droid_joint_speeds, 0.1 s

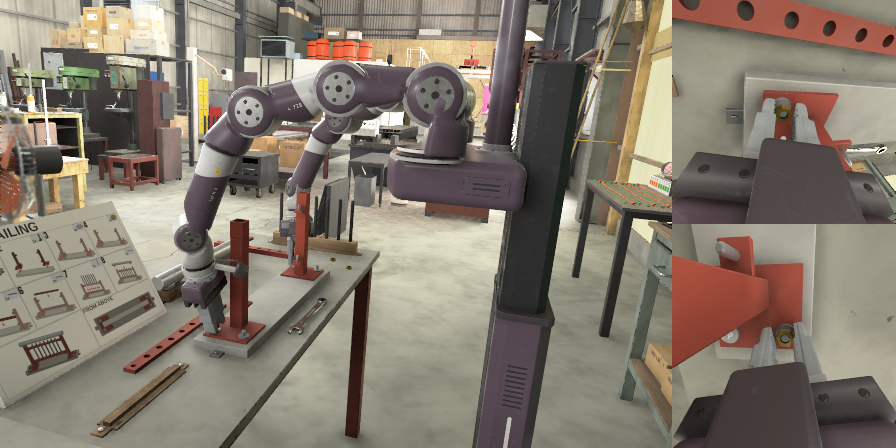R joints 17 87 16 50 20 40 -132, 479 -270 47, -11 26 -96, 99 15 -7, 23. L joints 9 89 5 64 29 31 -36, 484 202 47, -8 -27 -96, 0 -96 27, 22. Torso joints 883. Base. Camera -32 1077 527, 27 -93 -24, -96 -29 5

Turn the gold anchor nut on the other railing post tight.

[-0.01, 0.01, 0.01, -0.03, -0.03, 0.02, -0.37, 0.84, 0.03, 0.06, -0.05, -0.08, -0.01, 0.12, 0.39, 0.85, 0.000, 0.000, 0.000, 0.00]
